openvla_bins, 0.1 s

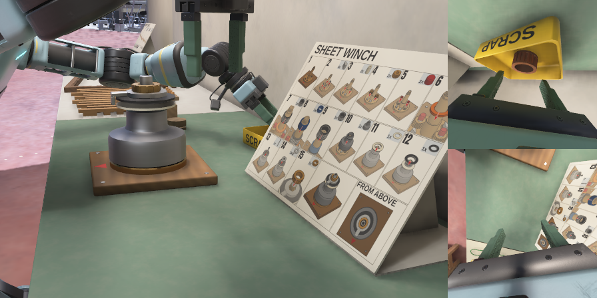R -12 -119 660, -1 96 27, 67 -20 72, 76. L 130 -69 1138, 68 73 5, 22 -26 94, 76. Base. Camera 1110, 1 -96 -27

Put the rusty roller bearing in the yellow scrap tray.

128 128 128 128 128 128 176 122 113 125 128 128 128 176 128 128 128
